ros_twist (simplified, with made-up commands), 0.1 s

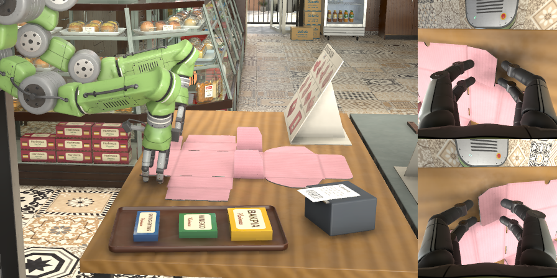R 412 -181 35, -12 30 -95, 4 95 30, 48, tips 18 -32 146, 18 32 146, -18 32 146, -18 -29 146. L 413 184 34, -12 -30 -95, -3 95 -30, 48, tips 18 32 147, 18 -32 147, -18 -32 147, -18 29 146. Base. Camera 651 -1790 571, -6 96 -27, 100 6 0

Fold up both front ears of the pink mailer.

right_twist: {linear: {x: -0.001, y: 0.111, z: 0.058}, angular: {x: 0.00, y: 0.00, z: 0.00}}
right_gripper: {position: 0.048}
right_thumb: {thumb_x: 0.000, thumb_y: 0.000, thumb_z: 0.000}
right_index: {index_x: 0.000, index_y: 0.000, index_z: 0.000}
right_middle: {middle_x: 0.000, middle_y: 0.000, middle_z: 0.000}
right_ring: {ring_x: 0.000, ring_y: 0.000, ring_z: 0.000}
left_twist: {linear: {x: -0.001, y: -0.110, z: 0.056}, angular: {x: 0.00, y: 0.00, z: 0.00}}
left_gripper: {position: 0.048}
left_thumb: {thumb_x: 0.000, thumb_y: 0.000, thumb_z: 0.000}
left_index: {index_x: 0.000, index_y: 0.000, index_z: 0.000}
left_middle: {middle_x: 0.000, middle_y: 0.000, middle_z: 0.000}
left_ring: {ring_x: 0.000, ring_y: 0.000, ring_z: 0.000}
cmd_vel: {linear: {x: 0.000, y: 0.000}, angular: {z: 0.00}}
